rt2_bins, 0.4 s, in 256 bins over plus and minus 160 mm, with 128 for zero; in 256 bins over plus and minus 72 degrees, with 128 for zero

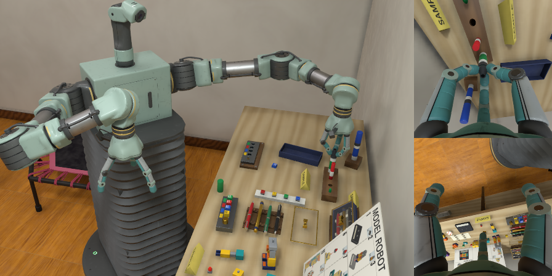R 424 -157 215, 0 0 -100, 0 100 0, 142, tips 0 -82 147, 71 41 147, -71 41 147. L 504 576 114, 1 0 -100, -54 -84 -1, 11, tips 0 15 146, 11 -9 145, -10 -2 144. Base. Camera 1360 -450 944, -73 43 -53, 50 87 1

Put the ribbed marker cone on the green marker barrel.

0 128 128 128 128 128 128 0 128 128 128 128 128 128 128 128 128 129 129 135 128 128 155 226 128 140 132 138 118 133 115 125 133 128 128 128
